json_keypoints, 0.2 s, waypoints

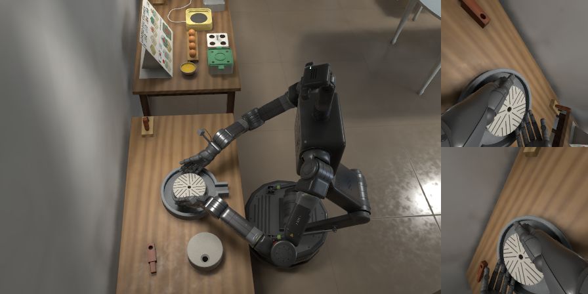R 548 159 137, 32 91 -24, 56 -39 -73, 30, tips 56 104 74, 26 143 97, 4 153 102, -17 144 99, -39 122 86. L 544 211 136, 33 -93 -18, -55 -34 76, 29, tips 55 -104 75, 27 -143 97, 4 -153 102, -17 -143 99, -39 -120 87. Base. Camera 376 996 1549, 3 -58 -81, -100 -8 2
{"right": {"points": [509.5, 48.7, 166.3, 534.2, 168.3, 155.3, 562.1, 148.8, 118.9], "thumb": [56.0, 103.6, 74.1], "index": [26.5, 143.5, 96.8], "middle": [4.4, 153.3, 102.3], "ring": [-17.0, 144.0, 98.6], "little": [-39.5, 122.1, 85.9]}, "left": {"points": [504.4, 322.2, 157.0, 530.8, 202.6, 154.8, 557.7, 219.4, 117.1], "thumb": [55.4, -103.9, 74.6], "index": [26.7, -143.1, 97.3], "middle": [4.2, -153.2, 101.6], "ring": [-16.7, -143.2, 99.2], "little": [-39.5, -120.5, 87.4]}, "base": [0.0, 0.0, 0.000]}

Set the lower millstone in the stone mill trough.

{"right": {"points": [512.7, 53.0, 167.9, 534.3, 173.6, 162.9, 562.6, 156.6, 125.5], "thumb": [56.0, 103.5, 74.2], "index": [26.5, 143.4, 97.0], "middle": [4.1, 152.6, 102.9], "ring": [-21.6, 118.1, 118.2], "little": [-36.2, 100.4, 102.5]}, "left": {"points": [510.7, 314.6, 155.7, 534.0, 194.4, 158.9, 561.8, 208.8, 121.0], "thumb": [55.5, -104.4, 74.7], "middle": [4.7, -153.9, 102.2], "ring": [-20.4, -117.8, 118.2], "little": [-34.4, -100.3, 102.4]}, "base": [0.2, 0.0, 0.000]}
